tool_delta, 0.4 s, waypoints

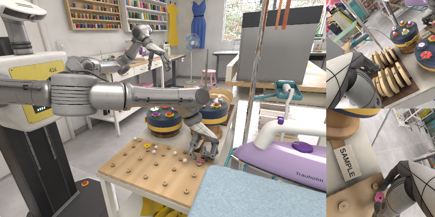R 116 431 528, -24 94 -26, 97 24 -2, 15, tips 16 29 122, 17 74 123, 7 47 80, -10 43 71. L -40 183 1060, 0 100 0, -93 0 37, 104, tips 9 10 133, 25 -112 135, 6 -113 135, -11 -113 131. Base. Camera 452, -2 38 92, 100 5 0

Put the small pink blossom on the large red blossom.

R502499502501500500490t501508500i501494500m500500500r500500499 L500500500500500500500 B500500500
